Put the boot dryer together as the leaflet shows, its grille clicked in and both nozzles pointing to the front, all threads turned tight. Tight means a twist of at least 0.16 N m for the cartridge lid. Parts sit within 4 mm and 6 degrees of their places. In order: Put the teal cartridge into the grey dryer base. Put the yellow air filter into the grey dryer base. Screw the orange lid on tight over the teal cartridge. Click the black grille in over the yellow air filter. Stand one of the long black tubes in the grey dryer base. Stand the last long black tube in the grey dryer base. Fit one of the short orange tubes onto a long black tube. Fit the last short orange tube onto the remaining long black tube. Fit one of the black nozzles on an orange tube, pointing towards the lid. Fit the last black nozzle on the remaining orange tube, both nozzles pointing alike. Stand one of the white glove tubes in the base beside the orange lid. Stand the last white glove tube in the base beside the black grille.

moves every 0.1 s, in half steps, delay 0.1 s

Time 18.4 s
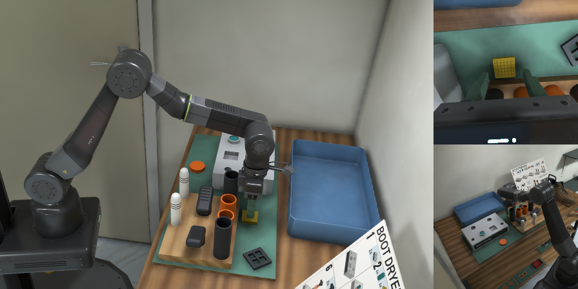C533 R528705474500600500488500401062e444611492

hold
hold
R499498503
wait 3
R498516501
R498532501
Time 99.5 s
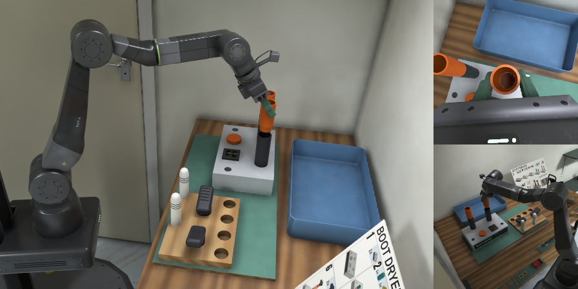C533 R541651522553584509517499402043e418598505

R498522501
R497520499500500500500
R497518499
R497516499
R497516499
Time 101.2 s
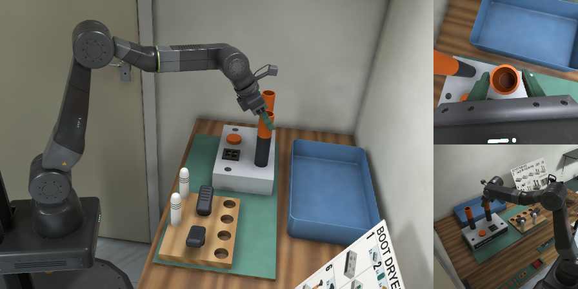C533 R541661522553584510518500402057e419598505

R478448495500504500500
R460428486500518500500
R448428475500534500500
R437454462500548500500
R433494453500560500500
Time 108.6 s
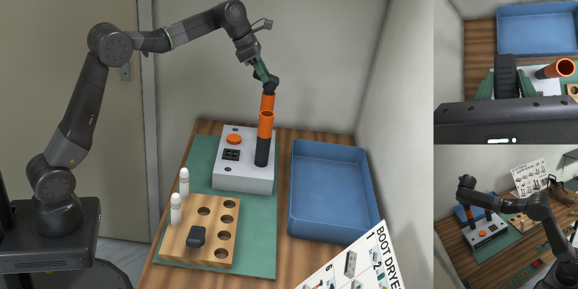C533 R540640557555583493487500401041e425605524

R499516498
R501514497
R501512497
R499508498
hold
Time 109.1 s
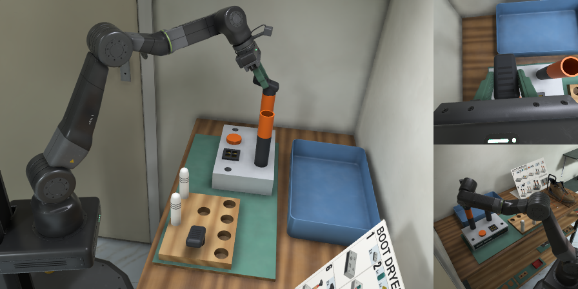C533 R541645557555584493487500401041e425605524

hold
hold
R499500498500500500514
hold
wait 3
R498498497
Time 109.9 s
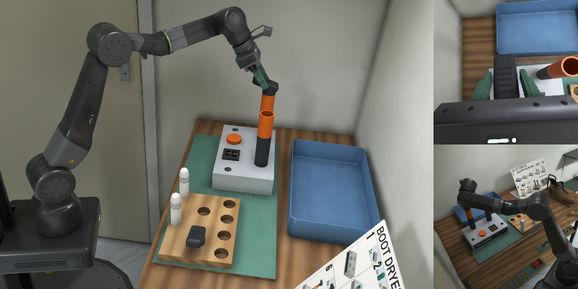C533 R541645557555583493487500401056e425605524

hold
hold
hold
R488472500
R478444500
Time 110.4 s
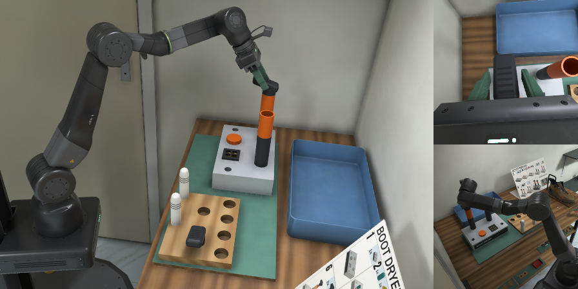C533 R541645557555583493487500401055e425605523

R468430492
R465438480500496500503
R463466450500492500500
R460500421500486500500
R459528400500474500500
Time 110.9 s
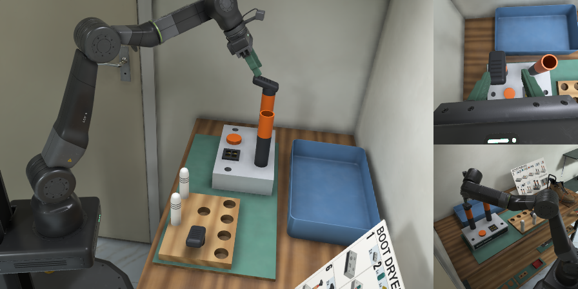C533 R532632550555583495492500400059e418600519

R460544395501464502500
R462550394501458502500
R462550394498454501500
R459550393498452501500
R460550395498452501500
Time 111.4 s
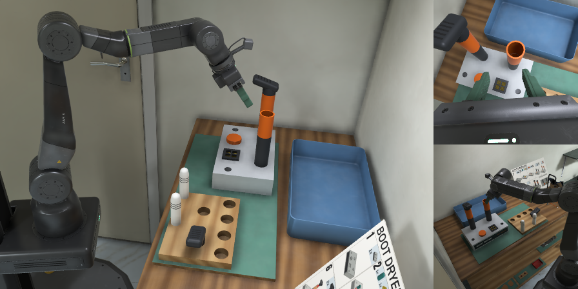C533 R522645522552584516529500404058e400592501

R460550395498452501500
R458552396498450501500
R458552396498450501500
R460552395498450501500
R459552393498452501500
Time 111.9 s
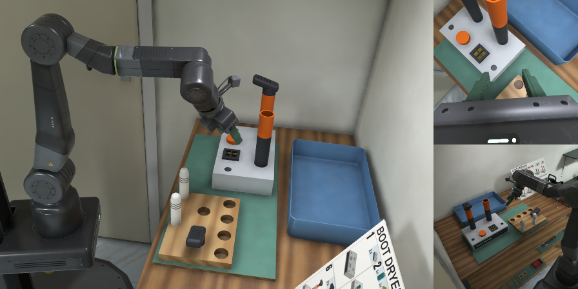C533 R511659493540584537568500427058e397591493

R457552394498452501500
R457552394498450501500
R456552393497450499500
R458552391497454499500
R458552391498458501500
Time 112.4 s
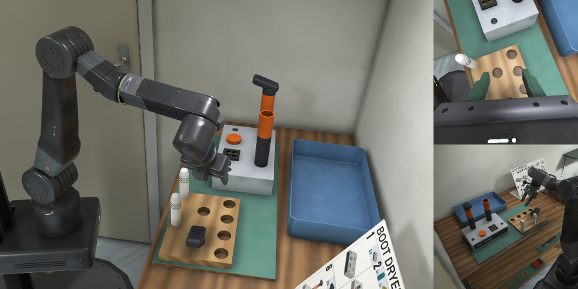C533 R499673464520584551593500464058e410595482

R460554395498466501500
R463556403497478499500
R472554435497488499500
R486546468
R495528492498498501500
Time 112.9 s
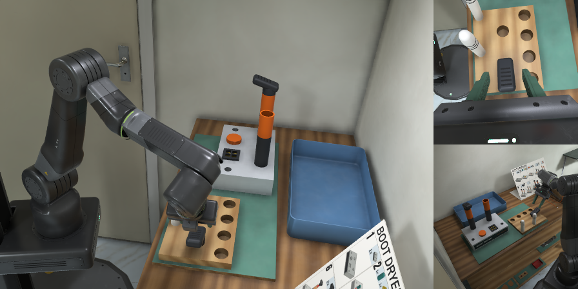C533 R490688440508584553599500486058e421601467

R497508499
hold
hold
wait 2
R498498504
R499498506
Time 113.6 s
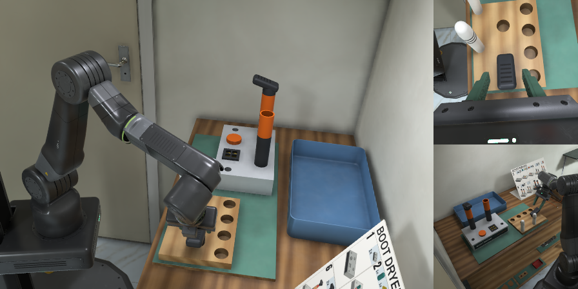C533 R490690439507585553599500487058e422603466

hold
hold
hold
R498520508
R499540513
R500542512498502501500
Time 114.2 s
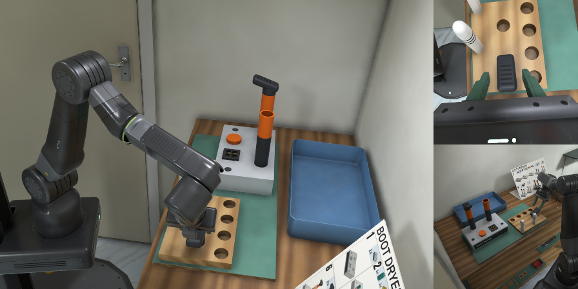C533 R490694440507585553599500487058e423603466

R499536510
R498526508
R499518506
R499510503
R499506503
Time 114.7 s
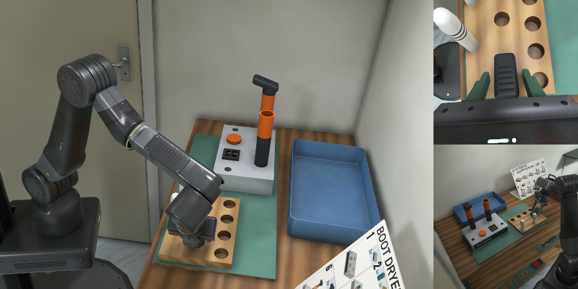C533 R490702442507585552599500486058e425604465

hold
hold
R497498502500500500474
hold
hold
hold
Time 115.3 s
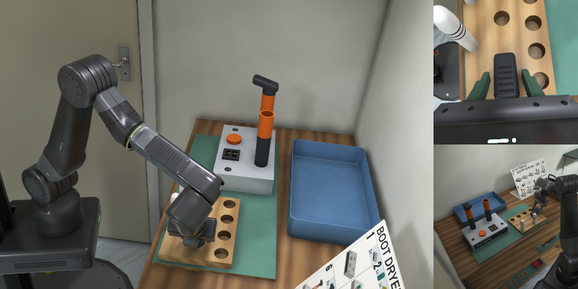C533 R490702442507585552599500486046e426604465

hold
hold
R499472503
R501442504
R505410516499506498500
R516394532500516500500
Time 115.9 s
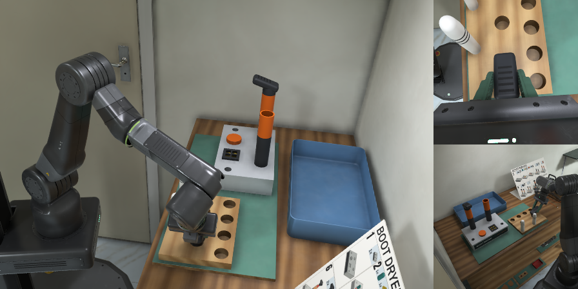C533 R490696442507585552599500486042e424603467

R529394555500530500500
R540408572502544499500
R546420585502552499500
R549432590500556500500
R551438593500558500500
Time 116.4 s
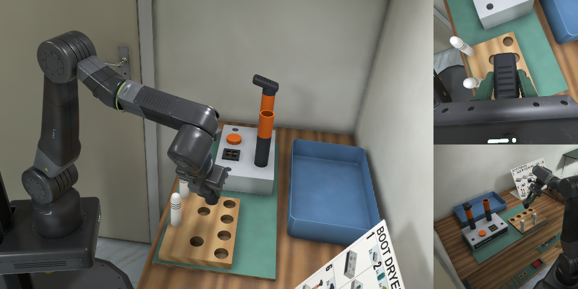C533 R499671458523585547590500456042e410595480

R552442595502558499500
R553444592502558499500
R552444590502558499500
R550442591501558497500
R550440591499558498500
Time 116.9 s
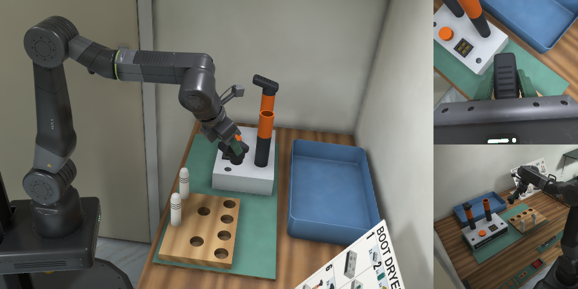C533 R514655483544585528553501416042e399592491

R549438590500558500500
R548440588502558499500
R546440589502554499500
R546440589502546499500
R542452583502532499500
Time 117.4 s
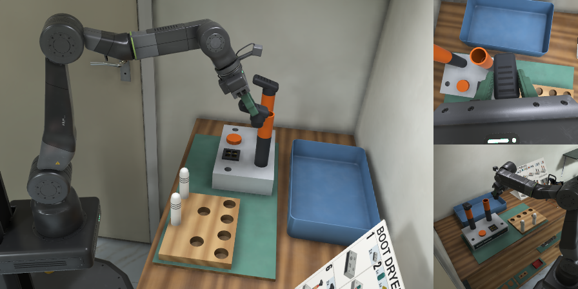C533 R528639507552585501503500400042e405593500

R535470568502518499500
R520496542502508499500
R508518519
R501518504
hold
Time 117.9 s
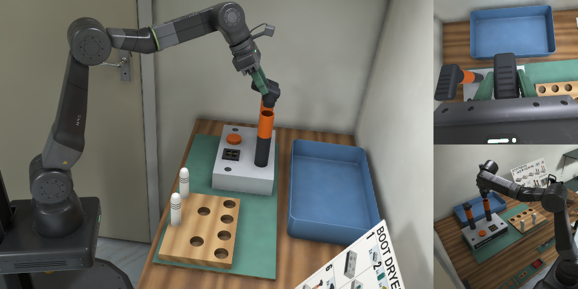C533 R536634523552585493486500401042e416597508

hold
hold
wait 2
R497498495
hold
hold
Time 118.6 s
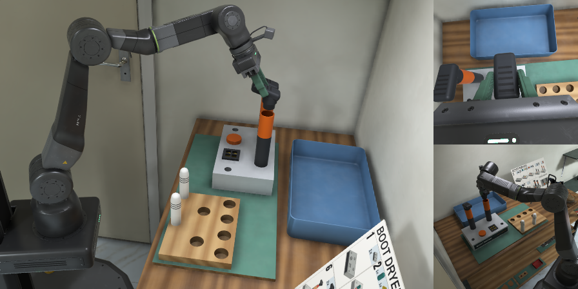C533 R536635523552585493486500401042e416597508

hold
R494510499
R493520497
R494522499
R496518498
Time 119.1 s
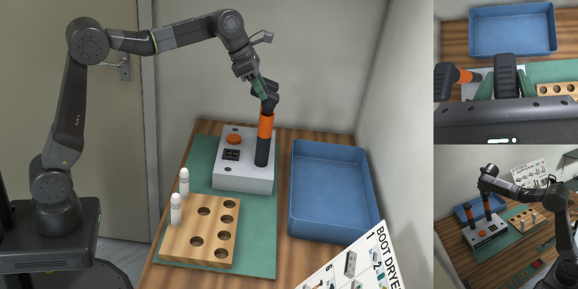C533 R536638522552585493486500401042e415597507

R497518499
R497516499
R497516499
R499514498
R499510498
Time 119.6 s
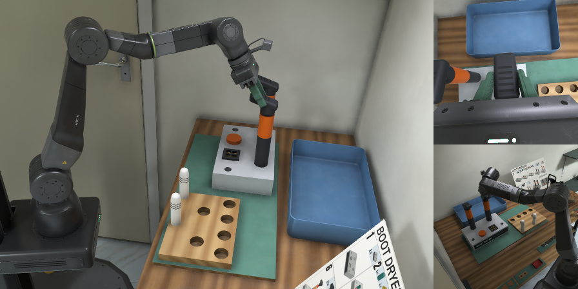C533 R535644523552585493487500401042e415597507

R499508498
hold
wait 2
R499500498500500500514
hold
hold
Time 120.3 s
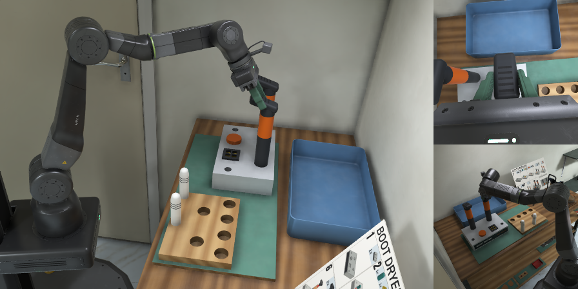C533 R536645522552585493487501401042e415597507

hold
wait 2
R490476499
R481452500
R471436500
R465438497500500500488
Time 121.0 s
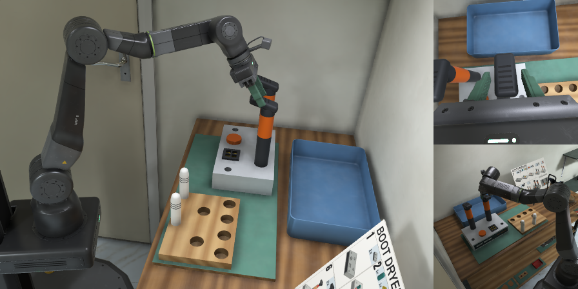C533 R534640522552585493486500401056e413596507

R452466486
R436498472500498500500
R423534459500496500500
R416558452501494502500
R416570448499494503500
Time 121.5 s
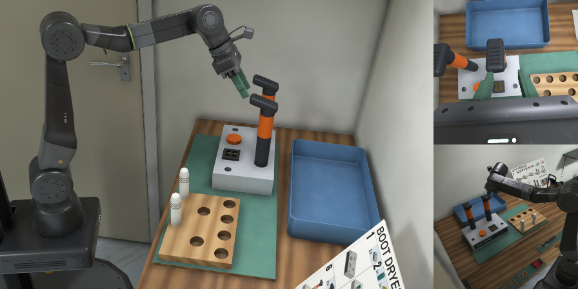C533 R520636517553585494488501401044e399592501

R416572448499494503500
R414574449499494503500
R414574449499494503500
R417574449499494503500
R417574449499494503500
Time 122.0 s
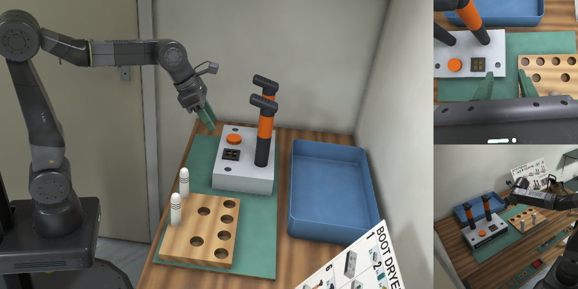C533 R497656503551586497494500400044e377590492

R422574453
R432572458500498500500
R458562472499498503500
R483546485499498503500
R497526495
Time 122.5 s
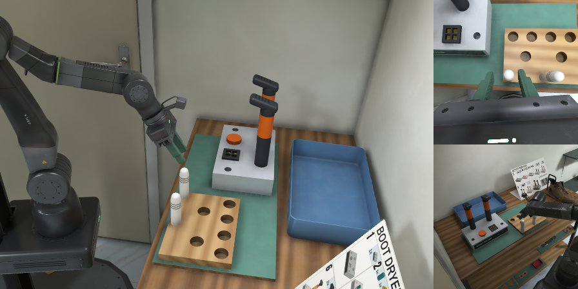C533 R478675492551586499498500400044e363591489

R499508498
R500500500
hold
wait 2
R501500502
R502500503
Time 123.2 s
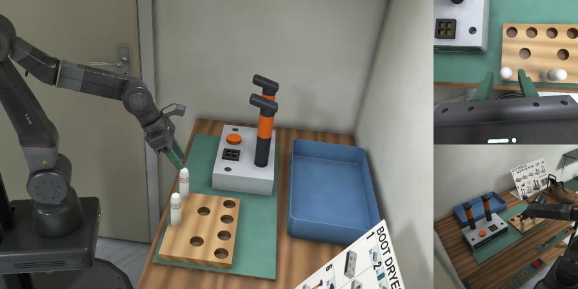C533 R477679491550587499498500400044e364591490

hold
hold
hold
R508528497
R512556497
R512562497
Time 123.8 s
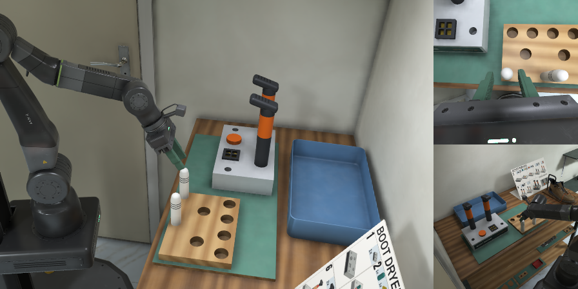C533 R478681491550587499498500400044e366591490

R509550499
R507538500
R504528499
R504518499
R503510501
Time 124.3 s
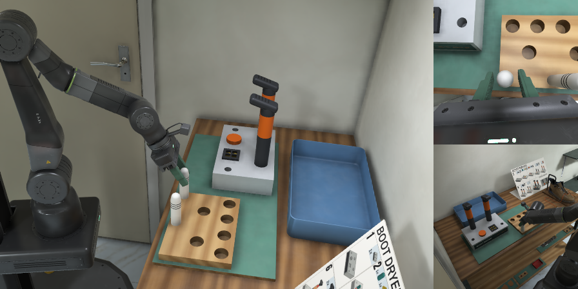C533 R481694491550587499498500400044e376590493

R500504500
hold
R500500500499500498475
hold
hold
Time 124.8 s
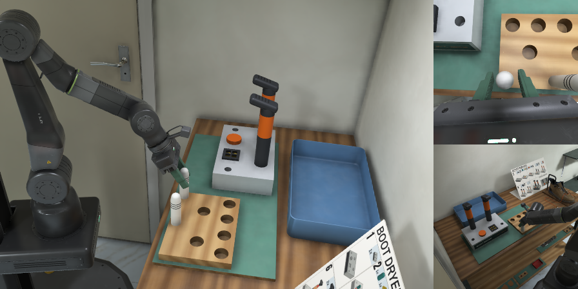C533 R481695491550586499498500400044e378590493

R500498500
hold
hold
hold
hold
R500474500
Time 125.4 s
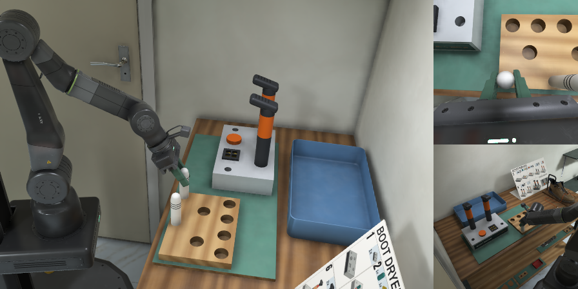C533 R481695491551586499498500400027e377590493

R500446500
R499428503
R505424511
R518438538501496502500
R535460568501492502500
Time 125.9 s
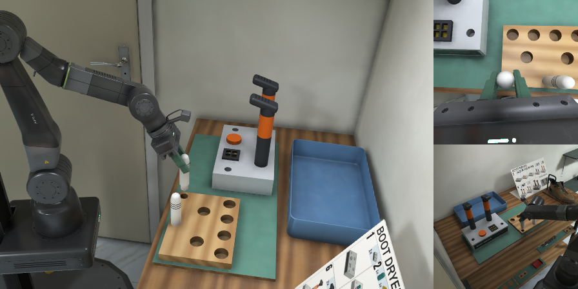C533 R482681492551586499498500400027e369590491

R548478593500486500500
R555484610502478499500
R557488616502474499500
R558488618502474499500
R556488619502474499500
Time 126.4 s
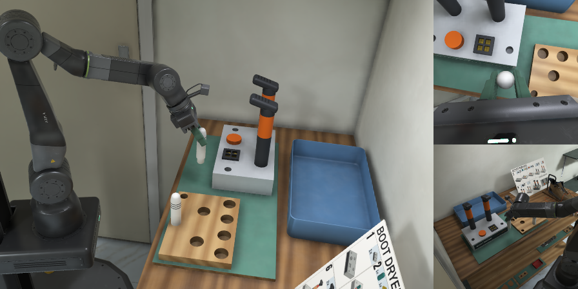C533 R494674517550587506513500401027e381590494

R555488617500474500500
R557488616499474498500
R557486616502474499500
R555486614502474499500
R554488613502476499500
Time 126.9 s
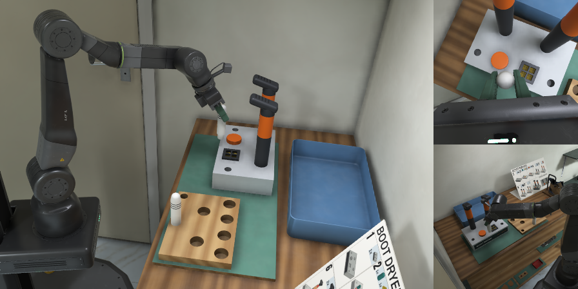C533 R510671549547587518536499407027e400593506

R549496601502482499500
R540506584502490499500
R526520550
R510528522502498499500
R502518503
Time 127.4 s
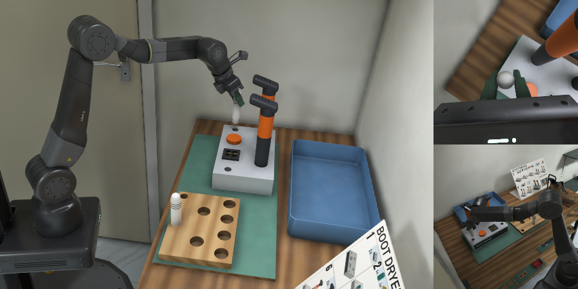C533 R522672574544587524549499413027e415599520

R499506498
hold
hold
hold
hold
R497496495
